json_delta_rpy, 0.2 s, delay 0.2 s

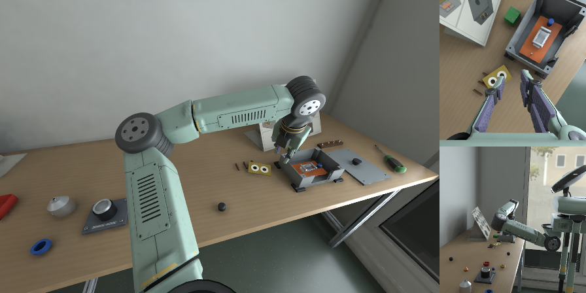R 585 -352 139, 27 -24 -93, -86 -50 -12, 31. Base. Head -16 37. Camera 239 -23 490, 77 -21 -61, -27 -96 0

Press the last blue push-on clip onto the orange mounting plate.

{"arm": {"position": {"x": -0.6, "y": 46.8, "z": -4.5}, "rotation": {"roll": 1.3, "pitch": -1.2, "yaw": 0.4}}}
